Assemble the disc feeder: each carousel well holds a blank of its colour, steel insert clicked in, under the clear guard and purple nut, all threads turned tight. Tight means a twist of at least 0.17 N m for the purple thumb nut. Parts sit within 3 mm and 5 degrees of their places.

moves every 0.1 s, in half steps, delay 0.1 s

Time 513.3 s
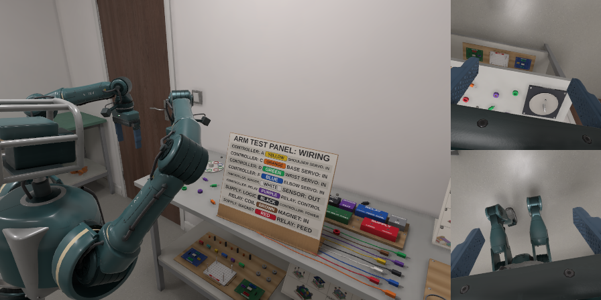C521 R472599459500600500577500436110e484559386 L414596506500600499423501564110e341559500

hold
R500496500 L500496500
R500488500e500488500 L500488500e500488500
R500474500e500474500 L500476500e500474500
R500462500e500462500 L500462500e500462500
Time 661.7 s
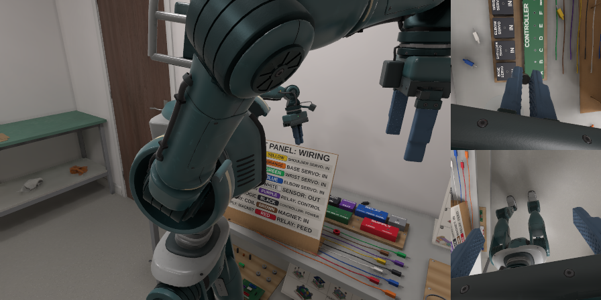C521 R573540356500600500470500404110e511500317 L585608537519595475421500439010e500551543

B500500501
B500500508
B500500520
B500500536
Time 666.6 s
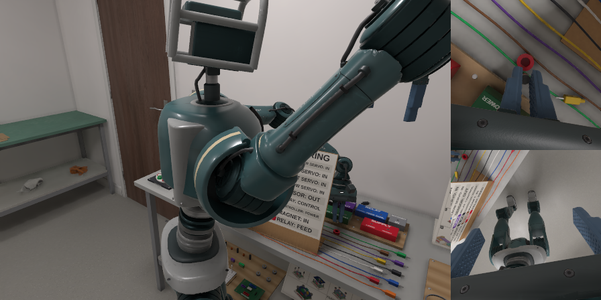C521 R594540404500600500522500402110e558500340 L612667478493595469402500521011e557571514

hold
hold
L495500487
L491504476
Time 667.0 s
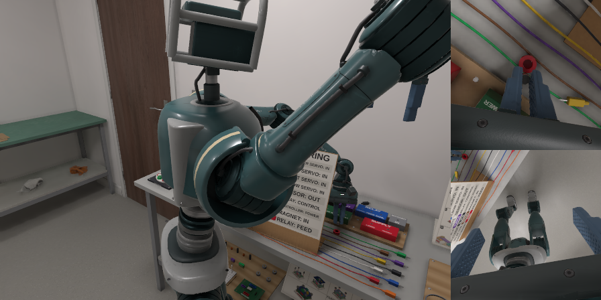C521 R593540404500600500522500402110e558500340 L612668477494595470402500522011e558571513

L493514478
L497522493
L500524500
L500518500
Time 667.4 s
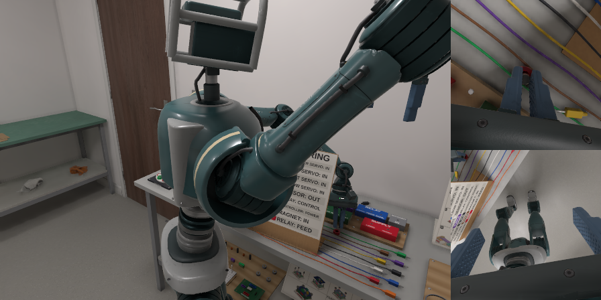C521 R593540404500600501522501402110e558500340 L611670474493595470402500521010e558572511

L500512500
L500510500
L500510500
L500508500
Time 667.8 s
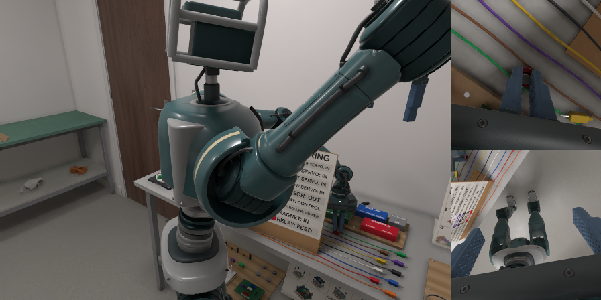C521 R593540404500600500522500402110e558500340 L611673474493595470402500522010e558575510

hold
hold
hold
L498500500500500500521
L498498500500500500524
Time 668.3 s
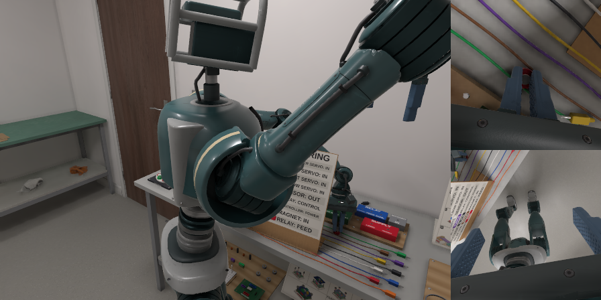C521 R593540404500600500522500402110e558500340 L611674474494595470402500521011e558576510

hold
hold
hold
hold
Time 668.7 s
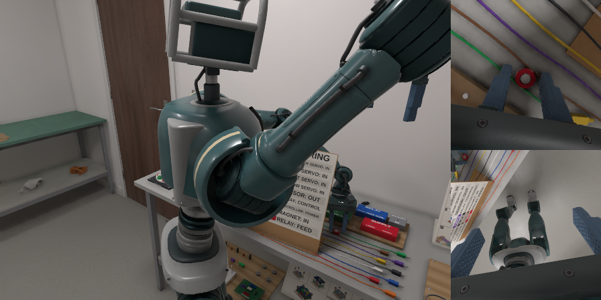C521 R593540404500600500522500402110e558500340 L611674474494595470402500521035e558575510

L500504500
L500508500
L500508500
L502506500500500500465
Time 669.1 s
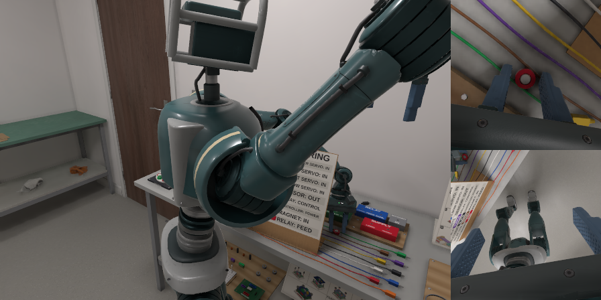C521 R593540404500600500522500402110e558500340 L611675474494595470402500521035e558576510

hold
hold
hold
L498496500
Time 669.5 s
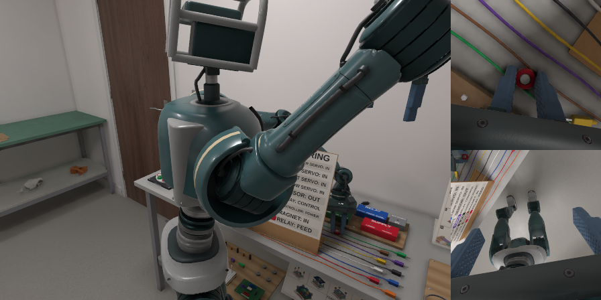C521 R593540404500600500522500402110e558500340 L611675474494595470402500521024e558577510

L497478503
L493458515498496500500
L479444549496484501500e464462570
L461444584493472503500
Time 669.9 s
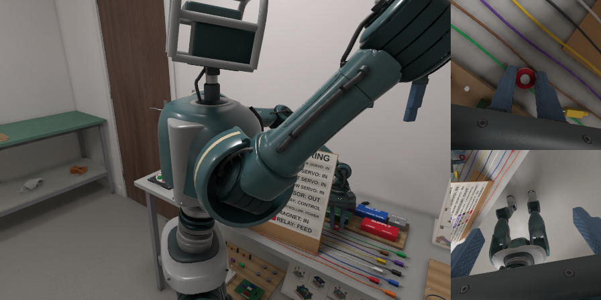C521 R594540404500600501522501402110e558500340 L610669476495595469402501519024e557573513

L450454606494464501500
L443464612492460500500
L439472612492460500500e399488589
L439476614492460500500
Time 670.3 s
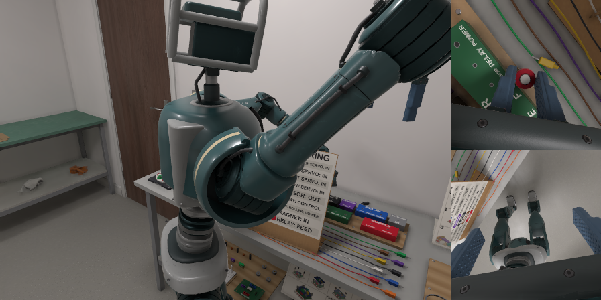C521 R593540404500600501522501402110e558501340 L599660498503593464400501492024e542565533

L437482613492460500500
L434484608492460498500
L430486608494460499500e382504542
L428488607494460499500e381504531
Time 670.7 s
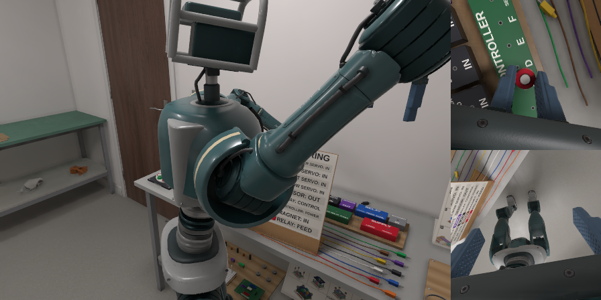C521 R593540404500600501522501402110e558501340 L585656522515591462407500463024e518563548

L424490606492460498500e389500521
L420492603493460496500e393496512
L417494599495460495500
L421496591497462495500
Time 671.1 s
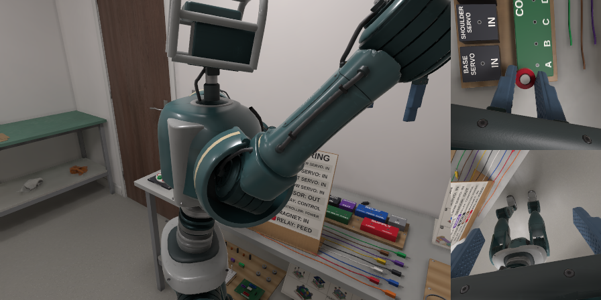C521 R593540404500600501522501402110e558501340 L569654544529589464422500437024e494564553

L448498558498476498500
L481500522
hold
L502500498500500502500
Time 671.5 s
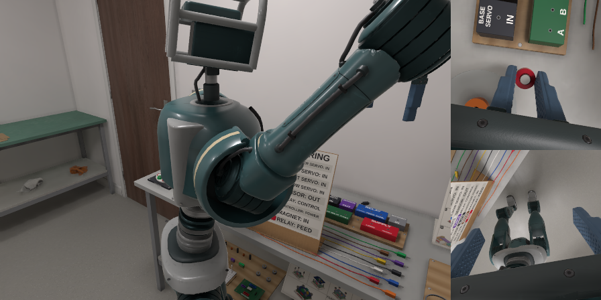C521 R593540404500600500522501402110e558500340 L560653554535588468432500427024e481563552

hold
L500500500
hold
hold
L502500498
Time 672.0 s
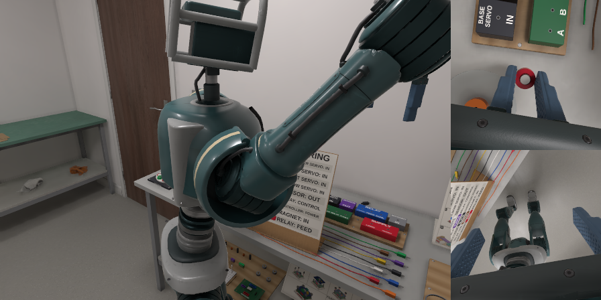C521 R593540404500600500522500402110e558500340 L560653554535588468432500427024e481563552

hold
hold
hold
L461500537498484498500
L422500575497466495500
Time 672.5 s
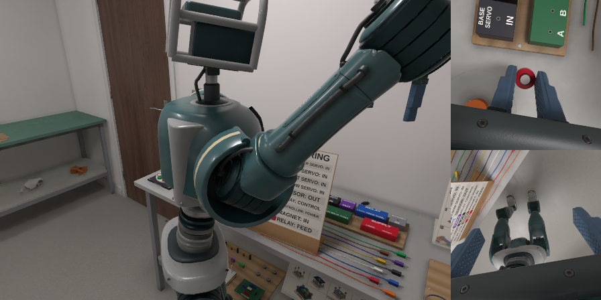C521 R593540404500600500522500402110e558500340 L560653554535588468432500427024e482563552

L400498591495458493500
L401498589495460493500
L399500587497460495500e432504475
L396502582497460495500
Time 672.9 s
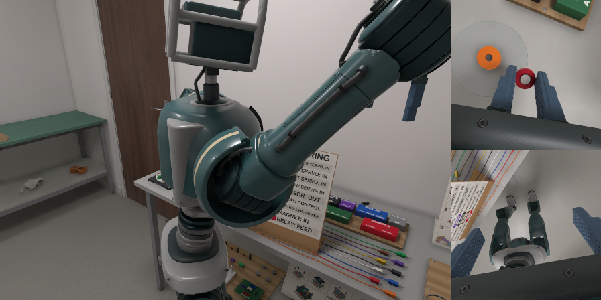C521 R593540404500600500522500402110e558500340 L542653571546586476454500411024e466563549

L393502577497460493500
L389502576499460494500
L392500573499460494500
L389500570499460496500e455518472
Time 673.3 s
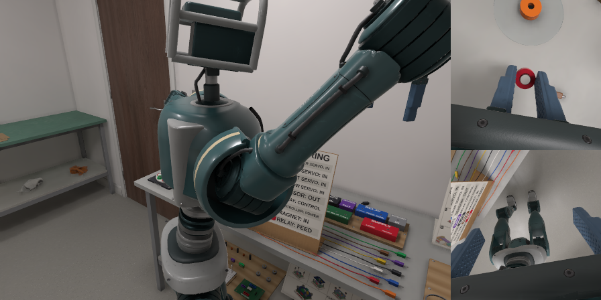C521 R593540404500600501522501402110e558501340 L519653588555583490482500402024e454564544

L386502563501460496500e459518473
L381504560501458496500e463520474
L380504554500458498500
L377506547500456500500
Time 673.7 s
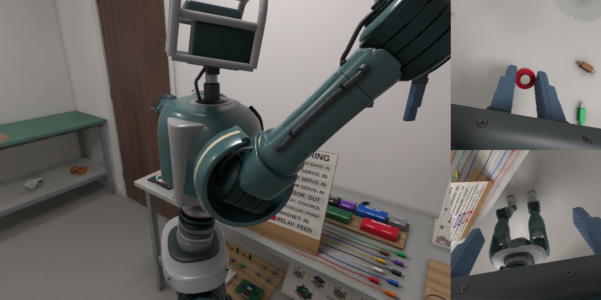C521 R593539404500600501522501402110e558500340 L495653601558581507511500401024e445567538

L377506537500456502500
L375508530499454504500
L374510516497454505500
L371514499494452507500
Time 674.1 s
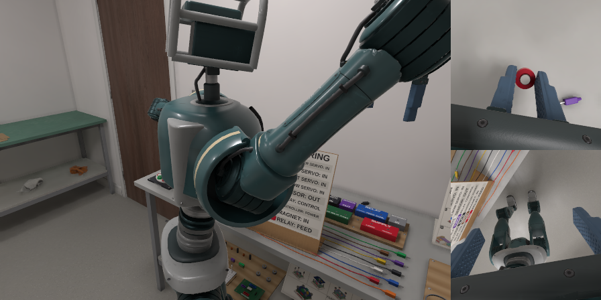C521 R593540404500600501522501402110e558500340 L469654610552582524543500410024e439570533

L375516481494452511500
L379518464489452514500
L387520447484452515500
L394524434483454515500
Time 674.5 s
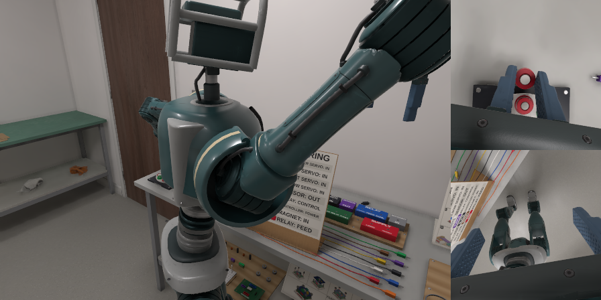C521 R593540404500600500522500402110e558500340 L442657606535586536571500430024e432567526

L405526428481458514500
L419526429481464512500
L444524445484474509500
L469520465491484504500
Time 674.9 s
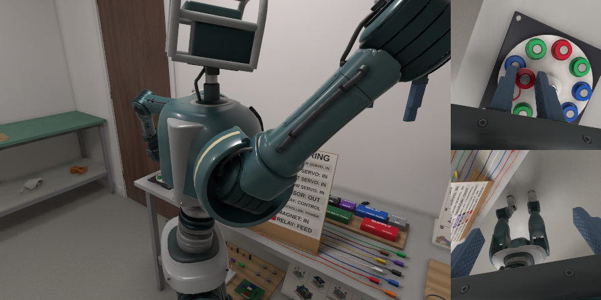C521 R593540404500600500522500402110e558500340 L422662592516593532589500455024e429559522

L487512485496494501500
L495504495
hold
hold
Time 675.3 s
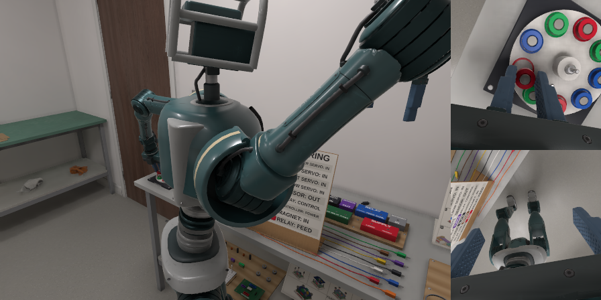C521 R593540404500600500522500402110e558500340 L417665587512595529592500462024e429559522

hold
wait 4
L500500510e500508500
L500502518e503514503
Re500502502 L501508515e502522500
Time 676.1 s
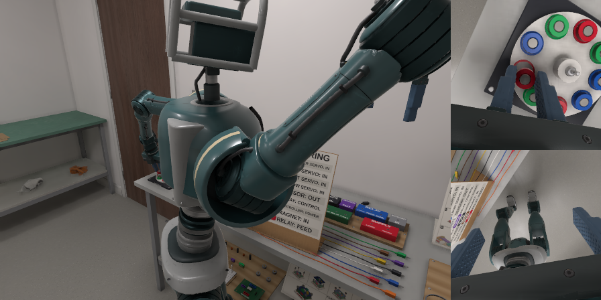C521 R593540404500600501522501402110e558500340 L417665588512595529592500462024e429560522

L501514504e497524497
L498514500e495520493
L498512500e498516498
L500510500e500512500
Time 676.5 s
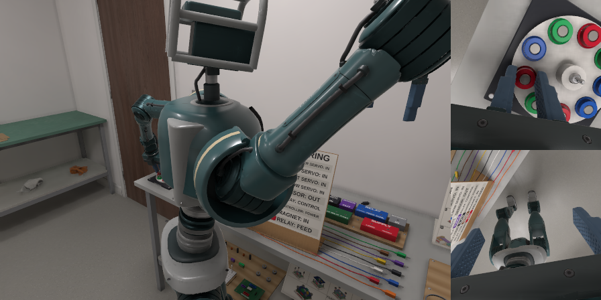C521 R593540404500600500522500402110e558500340 L417668589512595529592500462024e428564522

L502508500e498510498
hold
hold
hold
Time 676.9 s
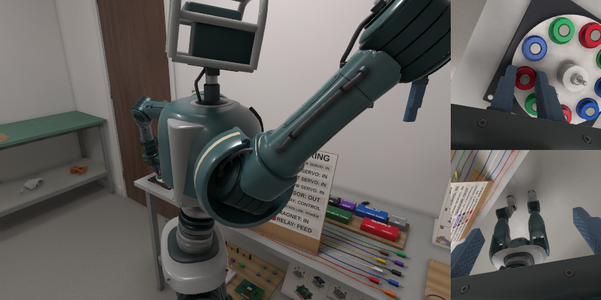C521 R593540404500600501522501402110e558501340 L417668589512595529592500462024e428566521

hold
L500502500500500500510
L500500500
hold
L500496500
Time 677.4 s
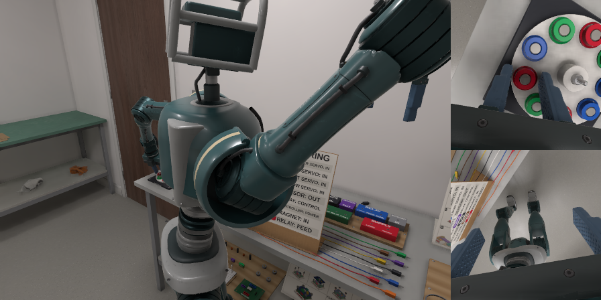C521 R593540404500600500522500402110e558501340 L417669589512595529592500461034e428566521

L500492500
L500486500
L501486504
L504490509
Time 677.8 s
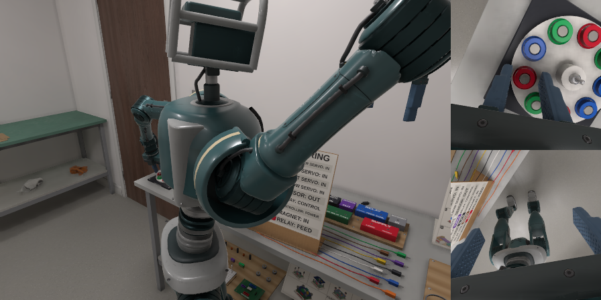C521 R593540404500600500522500402110e558501340 L417667589512595529592500462034e428565521

hold
hold
hold
L498500500500500500466
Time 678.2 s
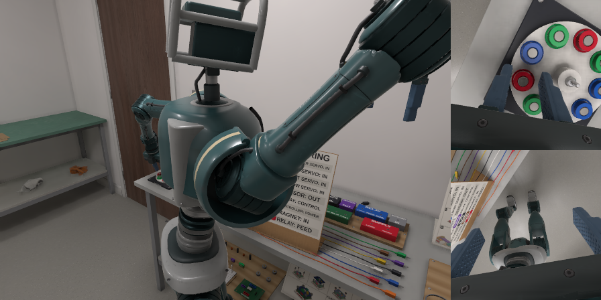C521 R593540404500600500522500402110e558501340 L418666591512595529592500462034e428564522

hold
hold
hold
hold
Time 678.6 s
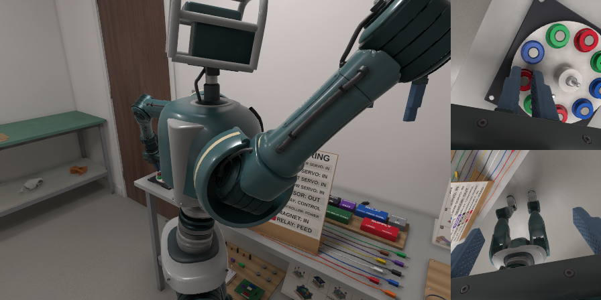C521 R593540404500600500522500402110e558501340 L418666591512595529592500462010e428564522

hold
L502504500
L502510500
L500518500
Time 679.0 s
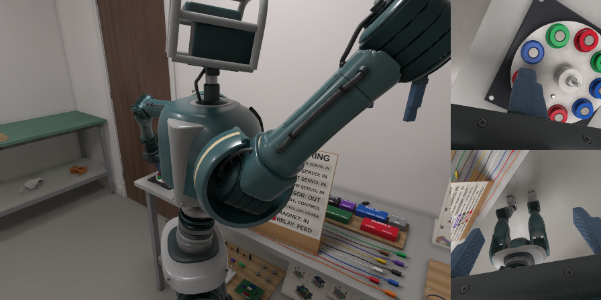C521 R593540404500600500522500402110e558501340 L418666591512595529592500462000e428564522

L500524500
Le499524496
L498508500
L500502500
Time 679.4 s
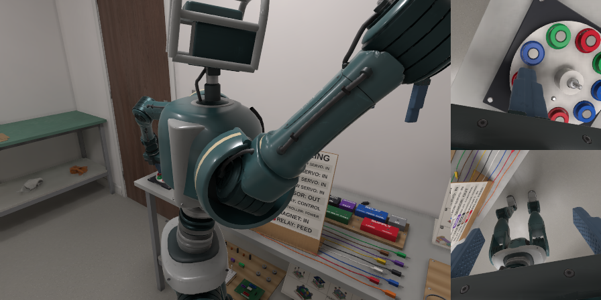C521 R594540403500600501522501402110e558500340 L418667591512595530592500462000e428567521

hold
L500502500
hold
hold
